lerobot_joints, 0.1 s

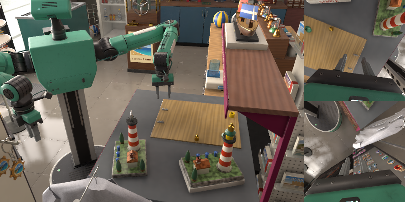R joints 122 34 -118 90 -63 81 109, 630 -198 337, 0 1 -100, 88 48 1, 28. L joints -25 103 25 123 96 -82 12, 447 437 248, 6 3 -100, -44 -90 -5, 47. Torso joints 678. Base. Camera 1501 -85 954, -78 33 -53, 41 91 -2
{"right_j1.pos": 122.1, "right_j2.pos": 34.2, "right_j3.pos": -118.4, "right_j4.pos": 90.2, "right_j5.pos": -63.4, "right_j6.pos": 81.2, "right_j7.pos": 108.6, "right_grip.pos": 25, "left_j1.pos": -25.1, "left_j2.pos": 102.6, "left_j3.pos": 25.2, "left_j4.pos": 122.7, "left_j5.pos": 96.0, "left_j6.pos": -81.7, "left_j7.pos": 12.1, "left_grip.pos": 43, "t1.pos": 677.8, "forward.pos": 0.0, "left.pos": 0.0, "turn_left.pos": 0.0}

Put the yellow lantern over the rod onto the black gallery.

{"right_j1.pos": 122.1, "right_j2.pos": 34.2, "right_j3.pos": -118.4, "right_j4.pos": 90.1, "right_j5.pos": -63.4, "right_j6.pos": 81.3, "right_j7.pos": 108.5, "right_grip.pos": 25, "left_j1.pos": -17.0, "left_j2.pos": 87.5, "left_j3.pos": 23.1, "left_j4.pos": 121.4, "left_j5.pos": 87.2, "left_j6.pos": -93.7, "left_j7.pos": 9.9, "left_grip.pos": 43, "t1.pos": 677.0, "forward.pos": 0.0, "left.pos": 0.0, "turn_left.pos": 0.0}
